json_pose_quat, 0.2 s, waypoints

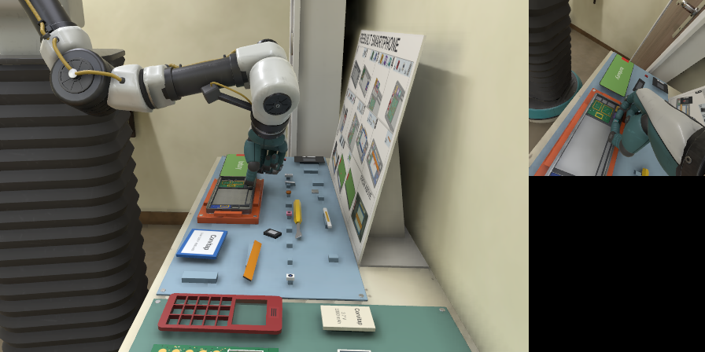R 435 -340 840, -19 -4 -98, 20 98 -7, 0, tips 18 35 107, 19 55 108, 7 45 65, -10 42 58, -21 41 53. Base. Camera 361 -1104 1132, 12 93 -34, 99 -13 0
{"arm": {"position": [0.435, -0.340, 0.840], "rotation": [0.091, -0.103, -0.990, 0.028], "gripper": 0.000, "thumb": [0.018, 0.035, 0.107], "index": [0.019, 0.055, 0.108], "middle": [0.007, 0.045, 0.065], "ring": [-0.010, 0.042, 0.058], "little": [-0.021, 0.041, 0.053]}, "base": [0.000, 0.000, 0.000]}

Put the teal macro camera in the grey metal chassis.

{"arm": {"position": [0.435, -0.340, 0.839], "gripper": 0.005, "thumb": [0.018, 0.031, 0.107], "index": [0.019, 0.059, 0.108], "ring": [-0.010, 0.041, 0.059], "little": [-0.021, 0.040, 0.054]}}
